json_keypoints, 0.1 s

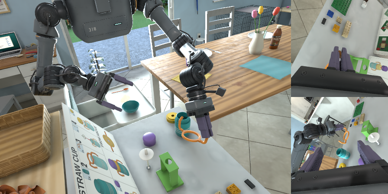R 514 -74 277, 63 70 -34, 42 -67 -61, 94. L 725 141 159, 62 -11 -78, 20 -94 29, 9. Camera 1080 -197 651, -78 28 -56, 40 91 -10
{"right": {"points": [438.5, -158.0, 317.7, 490.4, -35.9, 311.9, 538.4, -112.7, 242.6]}, "left": {"points": [651.0, 154.1, 252.6, 728.2, 127.9, 163.4, 722.4, 154.7, 155.1]}}

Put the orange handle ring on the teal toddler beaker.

{"right": {"points": [469.6, -162.5, 326.8, 504.3, -34.6, 336.0, 540.1, -88.4, 242.0]}, "left": {"points": [605.1, 157.8, 266.4, 693.5, 118.6, 194.6, 688.5, 134.2, 182.8]}}
